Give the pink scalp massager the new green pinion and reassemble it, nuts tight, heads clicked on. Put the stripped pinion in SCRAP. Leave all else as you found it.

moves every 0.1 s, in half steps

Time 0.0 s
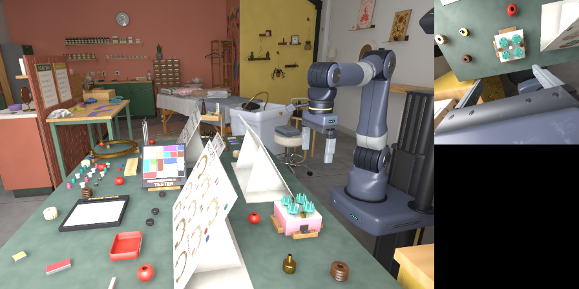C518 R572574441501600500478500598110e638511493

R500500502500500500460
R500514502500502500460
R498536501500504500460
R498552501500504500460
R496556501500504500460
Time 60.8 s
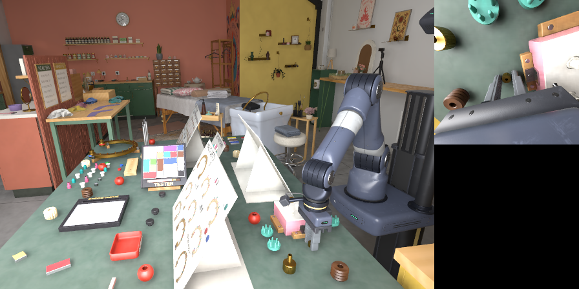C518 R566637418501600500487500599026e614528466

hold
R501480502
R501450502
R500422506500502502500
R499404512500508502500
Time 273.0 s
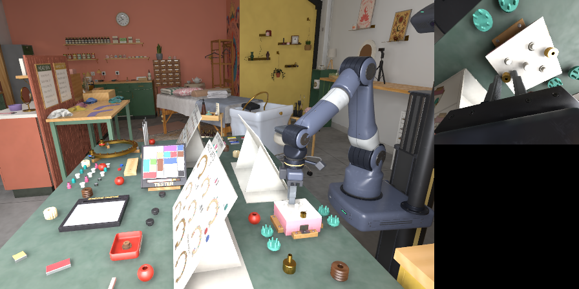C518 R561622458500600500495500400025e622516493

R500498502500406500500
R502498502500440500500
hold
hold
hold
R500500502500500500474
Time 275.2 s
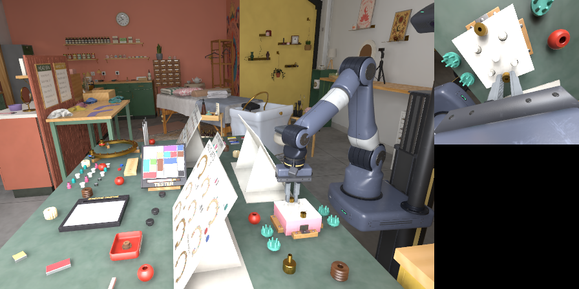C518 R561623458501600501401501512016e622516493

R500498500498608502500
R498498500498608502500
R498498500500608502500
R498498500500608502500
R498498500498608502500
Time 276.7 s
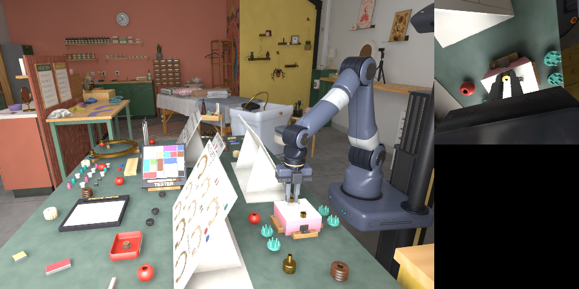C518 R561623458500600500600500493017e622516493

R498498502498612502500
R498498502500610500500
R498498502500584500500
R500498502500540502500
R500498502500512502500
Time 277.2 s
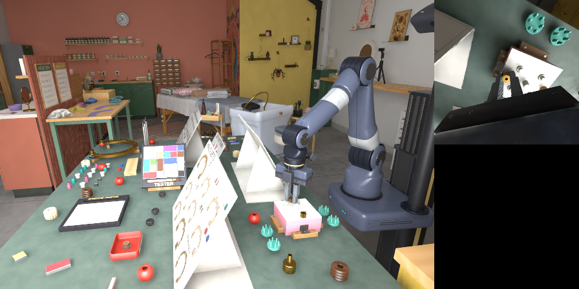C518 R561623458500600500572500430016e622516493

hold
hold
R500498502500502500510
hold
hold
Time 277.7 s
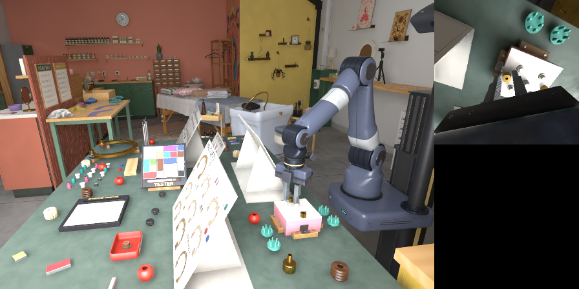C518 R561622458500600500571500430026e622516493

hold
R502500502500476500500
R502500502500434500500
R502500502500406500500
R500498502500398500500
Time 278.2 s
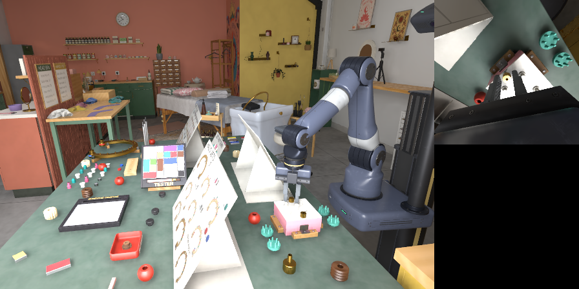C518 R561623458500600500597500475026e622516493

R500498502500396500500
R502498502500398500500
R502500500500398500500
R502500500500396500500
R498486498500418500500
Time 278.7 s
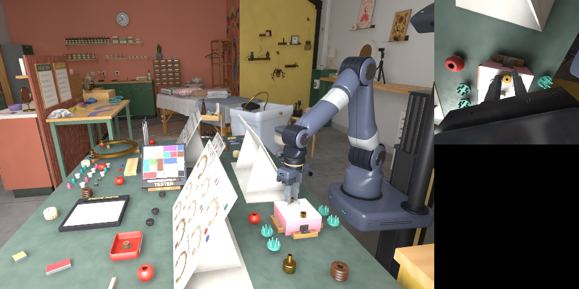C518 R561622458500600500576500565026e622516493

R495460493500456500500
R488458479500478500500
R478478457500474500500
R470496444500466500500
R466500442500464500500
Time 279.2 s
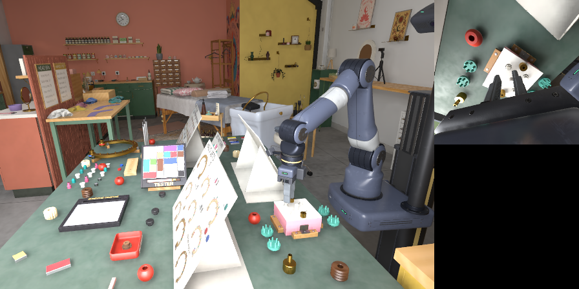C518 R555616447500600500552500585026e619517490

R466498442500464500500
R468498442500464500500
R468498442500464500500
R468500442498464500500
R468500444498464500500
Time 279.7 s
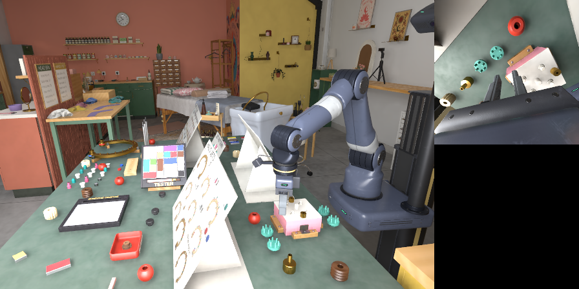C518 R547616432501600500523500597026e610525479

R468498444500464502500
R468504442500464502500
R468512442500464500500
R473528455498472500500
R485546472498484500500
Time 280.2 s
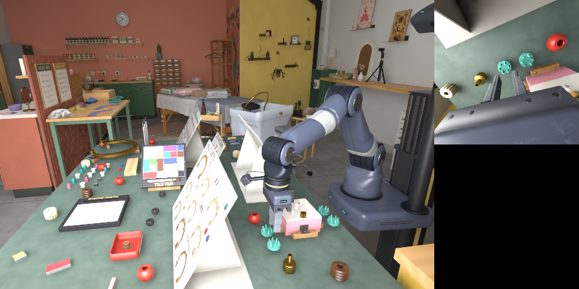C518 R538620417501600500490500600026e601537468

R495542491500492502500
R500520498
R502502502
R502498502
hold
hold
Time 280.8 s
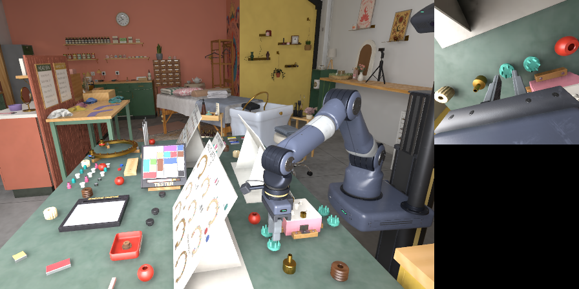C518 R537626415500600500487500599026e599540467

hold
R502496504
hold
R502498502
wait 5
R502498502500500500522
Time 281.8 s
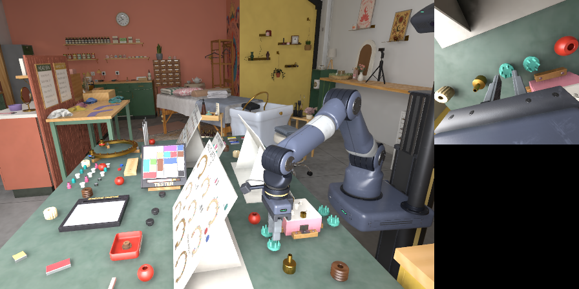C518 R537626415500600500487500599026e600539467

hold
hold
hold
hold
hold
R502506502
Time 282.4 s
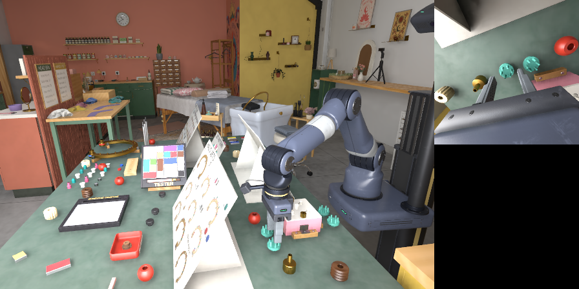C518 R537626415500600500487500599048e600539467

R502522502
R502532500
R502530500
R502526502498500500500
R502526502
